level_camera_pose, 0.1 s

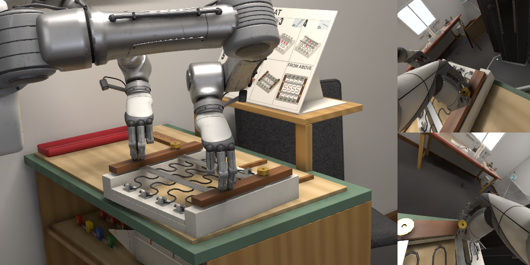R 31 482 1354, 0 100 0, 14 0 -99, 20, tips 16 33 134, 26 68 135, 6 69 135, -11 44 69. L -178 483 1599, 0 100 0, -15 0 99, 20, tips 16 -33 134, 26 -68 135, 7 -69 135, -11 -43 68. Base. Camera 592, -1 26 96, 100 5 0
R508621588500600500514500401020t500500500i500500500m500500500r500500500 L455621650500600500485500599020t500500500i500500500m500500500r500500500 B500500500

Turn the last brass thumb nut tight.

R508621588500600500477500403005t501515496i499494498m500492497r500500497 L455621650500600500522500598004t502486496i499506498m500505498r500500497
